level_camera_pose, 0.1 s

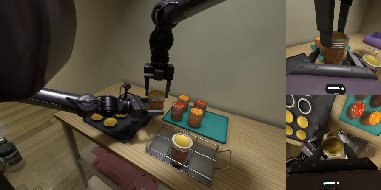R 66 266 503, 0 100 0, 99 0 -11, 70. L 66 328 503, 93 18 33, 33 0 -94, 91. Base. Camera 476, 1 48 88, 100 -3 0
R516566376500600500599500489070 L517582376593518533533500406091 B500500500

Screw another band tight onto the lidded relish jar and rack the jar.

R513566375500600500599500490062 L516582376593518533533500406091
